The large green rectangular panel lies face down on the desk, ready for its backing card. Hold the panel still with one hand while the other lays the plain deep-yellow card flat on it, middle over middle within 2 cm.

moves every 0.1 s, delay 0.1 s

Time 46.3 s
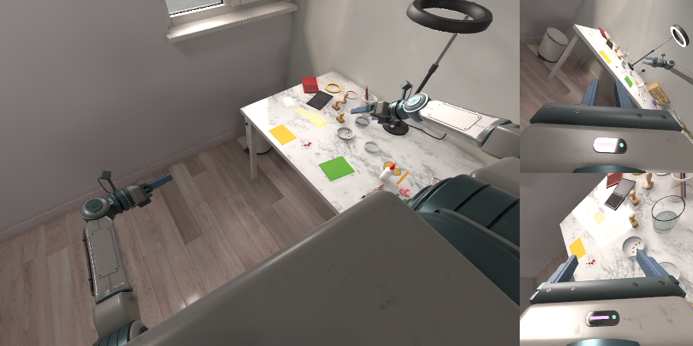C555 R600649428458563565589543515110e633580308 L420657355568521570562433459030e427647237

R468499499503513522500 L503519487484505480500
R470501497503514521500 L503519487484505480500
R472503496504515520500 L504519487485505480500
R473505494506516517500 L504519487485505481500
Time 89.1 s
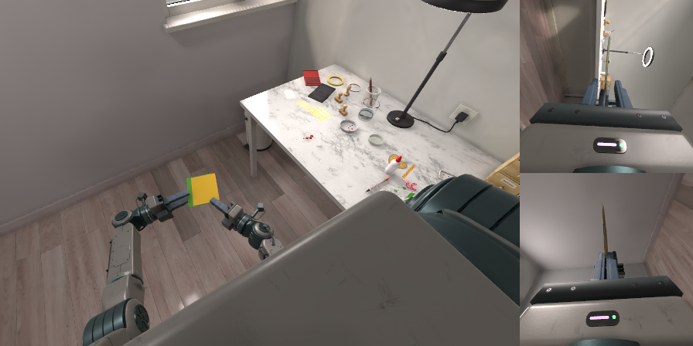C554 R454676344421500561500600500001e542651236 L433677349587500550500400500029e424642247

R534497510504515504500 L476498485
R543496513506518506500 L471498482
R547496514508520507500 L470498482
R551497515509521507500 L475499484
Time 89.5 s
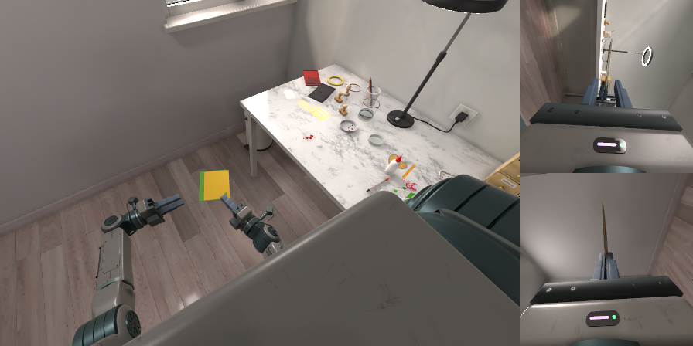C554 R465676348431494572496600504001e546651234 L426676344587500550500400500029e420642245

R553497516508523506500 L480499488
R556498516506524505500 L489499493
R558499516504525503500 L494499496
R559500516501525501500
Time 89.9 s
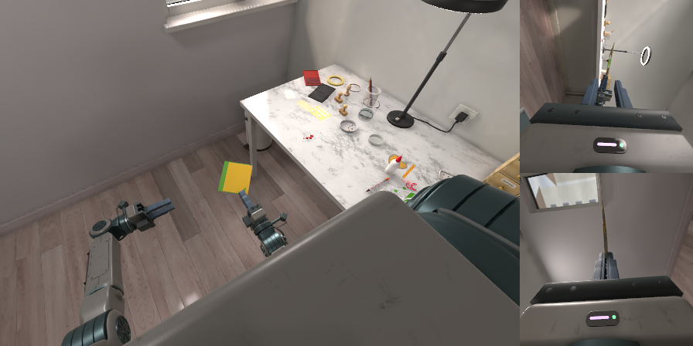C554 R482675353451484586492599514001e551650233 L419677341587500550500400500029e416642242

R559500516499525500500
R559501515496525499500
R558501514495524499500
R558501514493524499500
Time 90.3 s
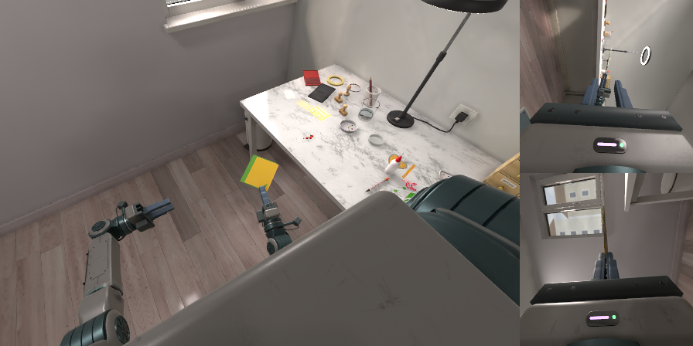C554 R501676358476485596496599515001e556650233 L419677341587500550500400500029e415642242

R558501514493524499500
R558501514493524500500
R558501513493524500500
R558501512493525501500
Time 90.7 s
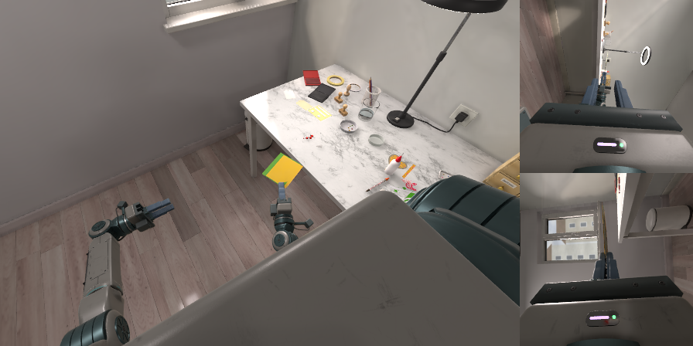C554 R519677363501493600500600507001e561649234 L419677341587500550500400500029e415642242

R558500512494525501500
R558501512496525501500
R558502511497524501500
R555506510499522500500
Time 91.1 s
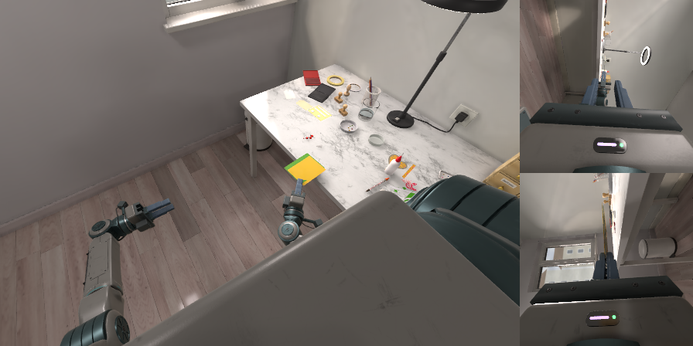C554 R538677367528499596500600501001e565650239 L419677341587500550500400500029e415642242

R549511509500519500500
R536517507500514500500
R522521504
R511518501
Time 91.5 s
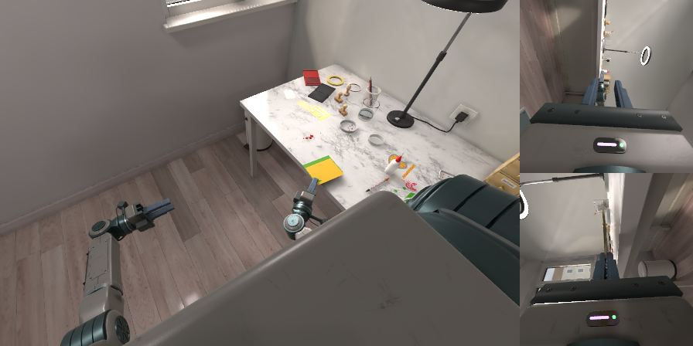C554 R553682370546500589500600499001e569651246 L419677341587500550500400500029e415642242

R504512500
R501506499
hold
hold
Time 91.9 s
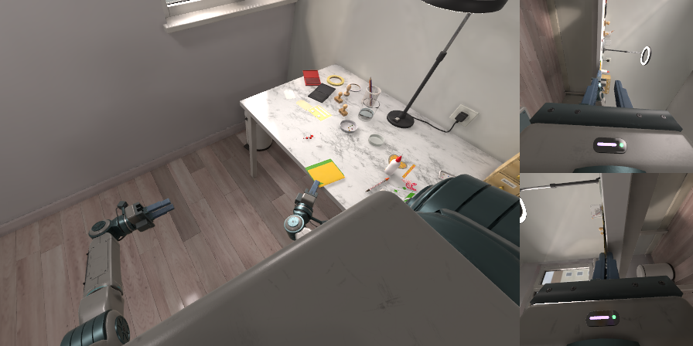C554 R555686370548500588500600500001e569651249 L419677341587500550500400500029e415642242

hold
hold
hold
R500499500500500500528
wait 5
